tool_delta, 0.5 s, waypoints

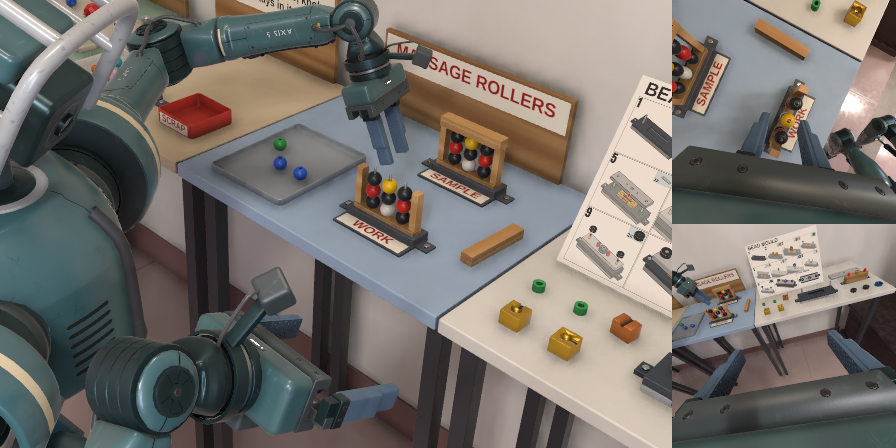R 22 547 619, 65 42 63, 69 0 -72, 110. L 117 689 1261, 32 92 -20, -53 0 -85, 38. Base. Camera 820, 2 55 84, 100 -4 0

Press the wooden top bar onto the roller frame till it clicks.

R500500500 L573487528529501436500 B500500500
